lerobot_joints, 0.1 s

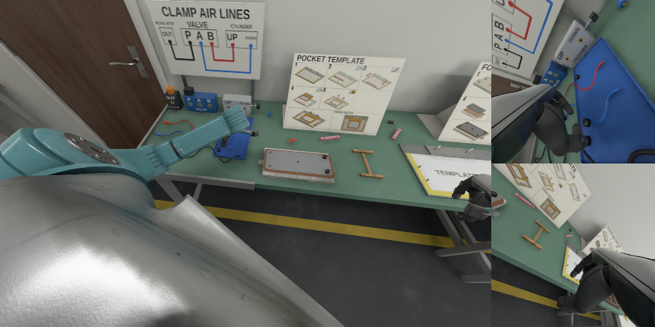R joints 80 55 -80 110 42 -69 47, 556 -269 154, 12 -19 -97, 98 18 9, 29, tips 15 16 125, 16 77 126, 6 44 74. L joints 22 40 -22 108 -1 -111 64, 428 427 34, -22 21 -95, -58 -82 -5, 12, tips 18 -28 107, 17 -66 108, 7 -43 74. Torso joints 340. Base. Head 38 54. Camera 114 45 536, 46 36 -81, 62 -78 0
{"right_j1.pos": 79.9, "right_j2.pos": 55.4, "right_j3.pos": -79.8, "right_j4.pos": 110.0, "right_j5.pos": 41.8, "right_j6.pos": -68.5, "right_j7.pos": 47.5, "right_grip.pos": 30, "right_thumb_x.pos": 15.2, "right_thumb_y.pos": 16.3, "right_thumb_z.pos": 124.5, "right_index_x.pos": 15.6, "right_index_y.pos": 76.8, "right_index_z.pos": 125.9, "right_middle_x.pos": 6.4, "right_middle_y.pos": 44.0, "right_middle_z.pos": 74.0, "left_j1.pos": 22.4, "left_j2.pos": 39.7, "left_j3.pos": -22.0, "left_j4.pos": 107.7, "left_j5.pos": -0.5, "left_j6.pos": -110.9, "left_j7.pos": 63.7, "left_grip.pos": 13, "left_thumb_x.pos": 17.6, "left_thumb_y.pos": -27.6, "left_thumb_z.pos": 106.7, "left_index_x.pos": 17.3, "left_index_y.pos": -66.2, "left_index_z.pos": 108.1, "left_middle_x.pos": 6.5, "left_middle_y.pos": -43.1, "left_middle_z.pos": 73.8, "t1.pos": 339.8, "forward.pos": 0.0, "left.pos": 0.0, "turn_left.pos": 0.0, "pan.pos": 38.3, "tilt.pos": 54.1}

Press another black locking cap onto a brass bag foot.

{"right_j1.pos": 79.9, "right_j2.pos": 55.4, "right_j3.pos": -79.8, "right_j4.pos": 110.0, "right_j5.pos": 41.8, "right_j6.pos": -68.5, "right_j7.pos": 47.5, "right_grip.pos": 31, "right_thumb_x.pos": 15.4, "right_thumb_y.pos": 16.1, "right_thumb_z.pos": 124.7, "right_index_x.pos": 15.6, "right_index_y.pos": 77.0, "right_index_z.pos": 125.9, "right_middle_x.pos": 6.4, "right_middle_y.pos": 44.0, "right_middle_z.pos": 74.1, "left_j1.pos": 22.2, "left_j2.pos": 39.3, "left_j3.pos": -22.1, "left_j4.pos": 107.1, "left_j5.pos": -1.5, "left_j6.pos": -111.2, "left_j7.pos": 64.8, "left_grip.pos": 13, "left_thumb_x.pos": 17.1, "left_thumb_y.pos": -27.5, "left_thumb_z.pos": 106.5, "left_index_x.pos": 18.0, "left_index_y.pos": -65.9, "left_index_z.pos": 108.1, "left_middle_x.pos": 6.5, "left_middle_y.pos": -43.4, "left_middle_z.pos": 73.6, "t1.pos": 339.8, "forward.pos": 0.0, "left.pos": 0.0, "turn_left.pos": 0.0, "pan.pos": 38.2, "tilt.pos": 54.0}
